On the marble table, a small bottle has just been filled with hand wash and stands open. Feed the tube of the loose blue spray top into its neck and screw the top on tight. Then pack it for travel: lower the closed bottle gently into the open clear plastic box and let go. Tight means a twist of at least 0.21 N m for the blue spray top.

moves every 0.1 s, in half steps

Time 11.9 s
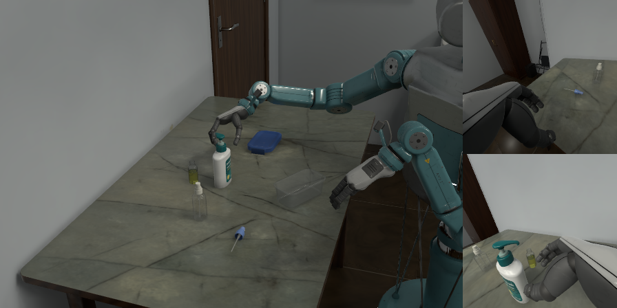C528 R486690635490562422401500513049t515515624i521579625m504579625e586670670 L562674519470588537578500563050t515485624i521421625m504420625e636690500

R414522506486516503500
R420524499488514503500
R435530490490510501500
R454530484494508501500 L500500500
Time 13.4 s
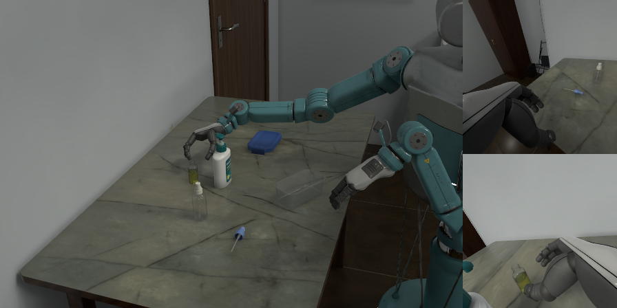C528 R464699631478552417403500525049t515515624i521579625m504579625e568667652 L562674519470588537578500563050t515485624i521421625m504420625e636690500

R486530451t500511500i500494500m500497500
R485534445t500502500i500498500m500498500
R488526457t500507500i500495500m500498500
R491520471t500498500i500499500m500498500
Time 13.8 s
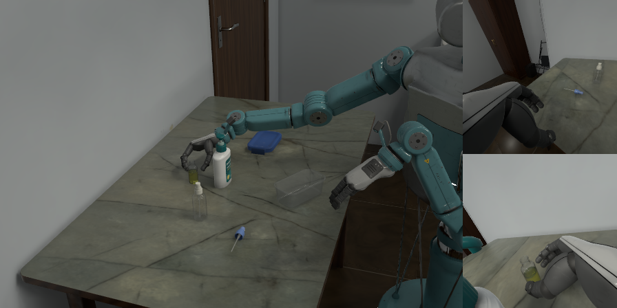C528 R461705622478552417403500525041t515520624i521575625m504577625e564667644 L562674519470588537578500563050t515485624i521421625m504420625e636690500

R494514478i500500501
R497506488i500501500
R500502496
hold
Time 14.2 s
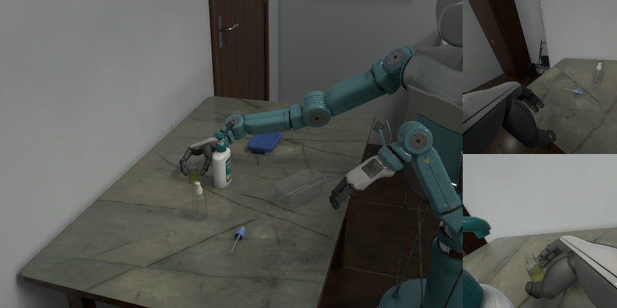C528 R461707619478552417403500525041t515519624i521575625m504575625e563666642 L562674519470588537578500563050t515485624i521421625m504420625e636690500

hold
Rt500505500i500495500m500496500
hold
Ri500495500m500496500
Rt500504500i500495500m500496500
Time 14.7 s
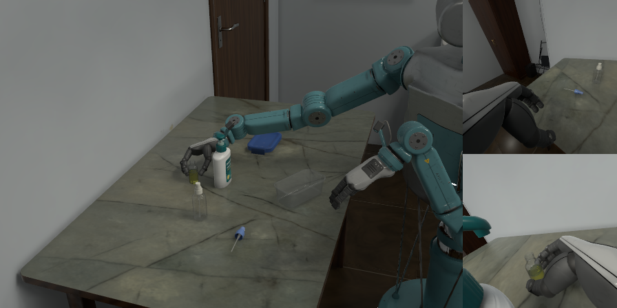C528 R461707619478552417403500525032t515523624i521570625m504571625e563666642 L562674519470588537578500563050t515485624i521421625m504420625e636690500

Ri500495500m500496500
Rt500503500i500495500m500496500
Rt500499500i500501500m500496500
Ri500501500m500496501
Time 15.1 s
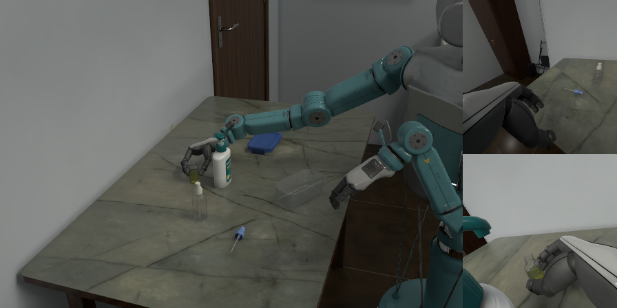C528 R461707619478552417403500525028t515523624i521567626m504566625e563666642 L562674519470588537578500563050t515485624i521421625m504420625e636690500

Rt500504499i500496499m500501500
Rt501511498i500492498m500499499
Rt501513497i500491498
Rm500497499
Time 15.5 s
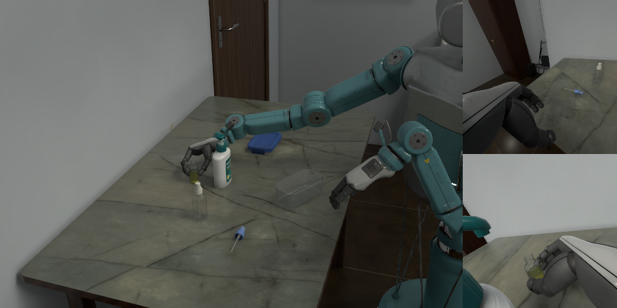C528 R461707619478552417403500525025t515526624i522566625m504567625e563666642 L562674519470588537578500563050t515485624i521421625m504420625e636690500

R500484500
R498456502
R498426502t501511498i499491498
R498404500m500496499
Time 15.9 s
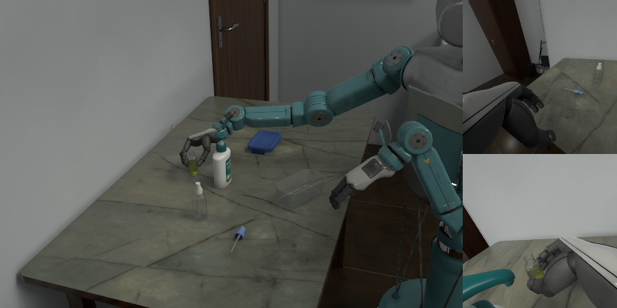C528 R460696619478552417403500525025t515526624i521566626m504567625e565668646 L562674519470588537578500563050t515485624i521421625m504420625e636690500

R498394498t501513497i499490497
R498390498t501515496i499489497m500496498
R500390498
R501390494
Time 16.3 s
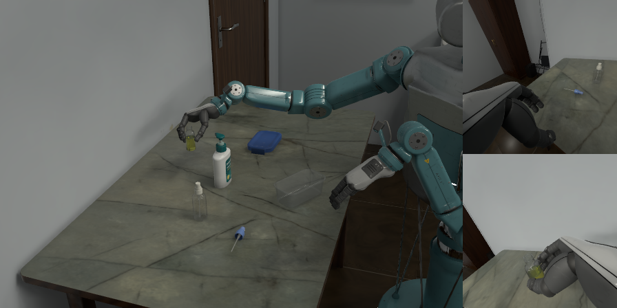C528 R460673618478552417403500525025t515526624i521565626m504566625e565664652 L562674519470588537578500563050t515485624i521421625m504420625e636690500

R513396483t502515496
R527406465
R543426446e512498523
R558452431
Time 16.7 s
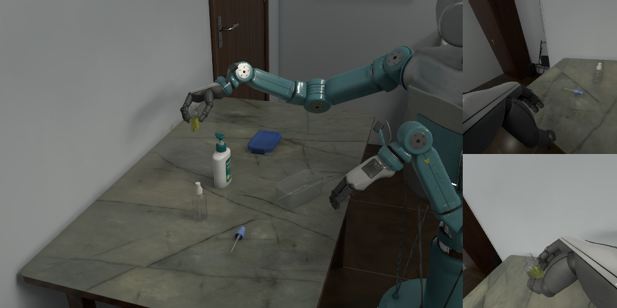C528 R467655610478552418403500526025t515526624i521565626m504566624e566660656 L562674519470588537578500563050t515485624i521421625m504420625e636690500

R567476422
R571490417
R571498415498500500500
R571500415
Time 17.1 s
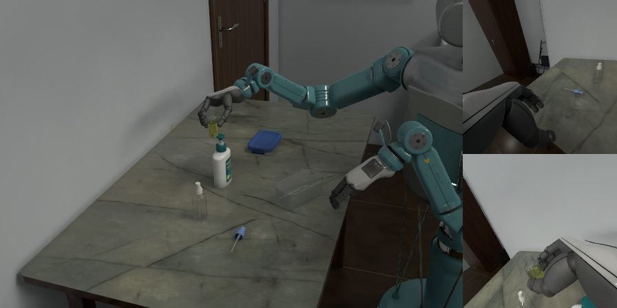C528 R482653593477552418404500526025t515526624i521565626m504566624e570666657 L562674519470588537578500563050t515485624i521421625m504420625e636690500

R571500417
R573502417
R573502417500500500500
R571502415
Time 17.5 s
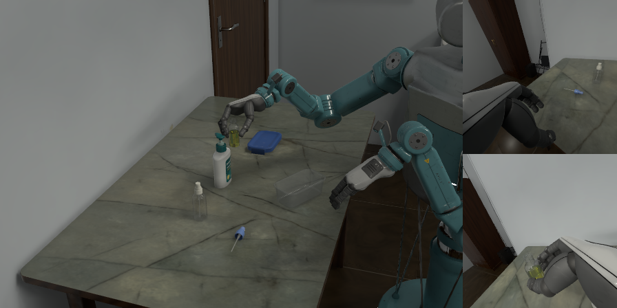C528 R497654575477552418404500527025t515526624i521565626m504566624e572673652 L562674519470588537578500563050t515485624i521421625m504420625e636690500

R571500415
R571500417
R571502417
R571506417e501520442
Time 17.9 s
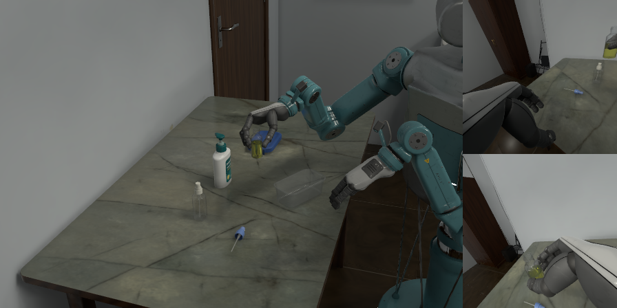C528 R512654557477552418404500527025t515526624i521565626m504566624e573678640 L562674519470588537578500563050t515485624i521421625m504420625e636690500

R569516420e507522441
R565532422e517528444
R558552429e530534453
R549570439e544538470
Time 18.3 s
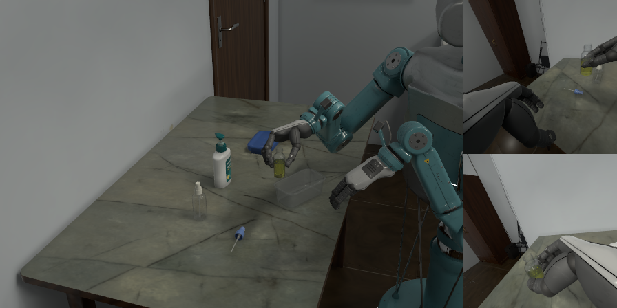C528 R524660543477552418404500527025t515526624i521565626m504566624e576684629 L562674519470588537578500563050t515485624i521421625m504420625e635690500

R538588452e551538487
R527598465e554536501
R518604474e553530509
R514606477e551526509
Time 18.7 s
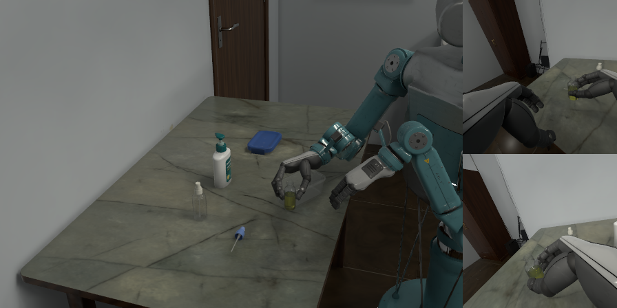C528 R530683534477552418404500526025t515526624i521565626m504566624e587692628 L562674519470588537578500563050t515485624i521421625m504420625e636690500

R512604481e545522506
R509596487e539518505
R505580493e530514503
R504560496e522508502
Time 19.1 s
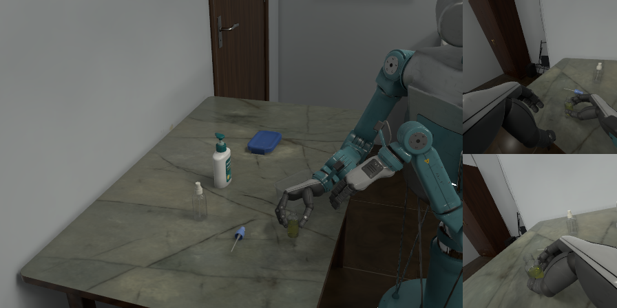C528 R532702532477552417403500526025t515526624i521565626m504566624e596696629 L562674519470588537578500563050t515485624i521421625m504420625e636690500

R502544498e514506501
R500530500e510504499
R500520502e506502499
R498508502500502500500e502500500
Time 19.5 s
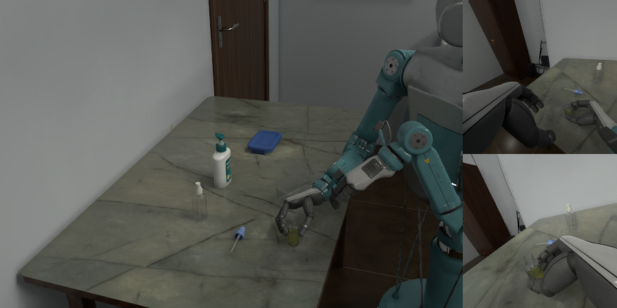C528 R532707531477552417403500526025t515526624i521565626m504566624e598697629 L562674519470588537578500563050t515485624i521421625m504420625e635690500

hold
hold
Rt501511498i500492498m500498500
R500502500500498500500t500504499i500497499m500499500
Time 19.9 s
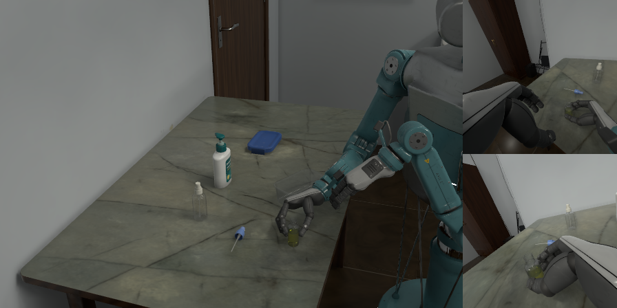C528 R532707532477551417404500527025t516526624i521565626m504566625e598697629 L562674519470588537578500563050t515485624i521421625m504420625e636690500

Rt500499500i500501500m500501500
R498502500502496500500t500499500i500501500m500501500
Rt500499500i500502500m500502500
R498500500500496500500t500498500i500502500m500503500
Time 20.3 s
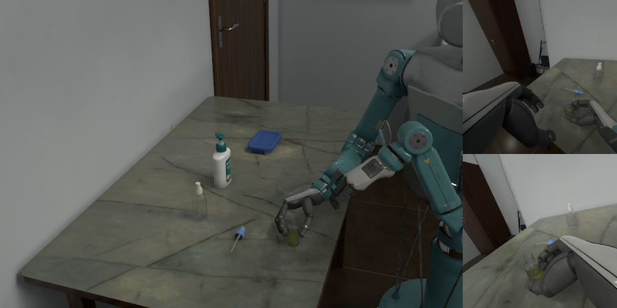C528 R532708532479552417403500525029t516524624i521568626m504568625e597696630 L562674519470588537578500563050t515485624i521421625m504420625e636690500

Rt500495500i500507500m500506500
R500496504500498500500t499492500i500510500m500508500
R508484523t499494500i500507500
R510470547502500500500
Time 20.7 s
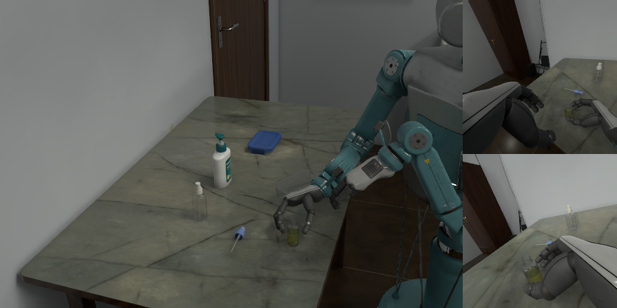C528 R533705535480552417403500523045t515517624i521577626m504576625e597696633 L562674519470588537578500563050t515485624i521421625m504420625e636690500

R493462561510502497500m500502501
R471462557520502494500
R445474535529502491500m500501500e430462506
R431490512535502491500e420460477
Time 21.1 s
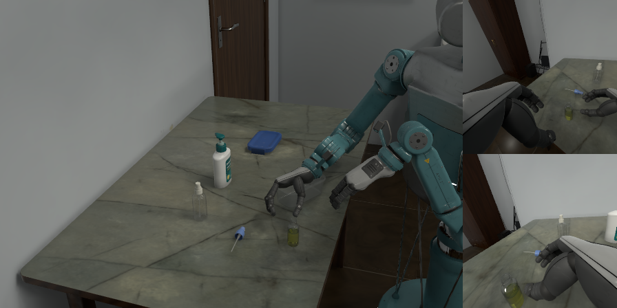C528 R525699545481565427403500525046t515516624i521577626m504577625e589691639 L562674519470588537578500563050t515485624i521421625m504420625e636690500

R424496501537502491500
R426498499537502491500
R430496498537502491500
R432498500535502491500
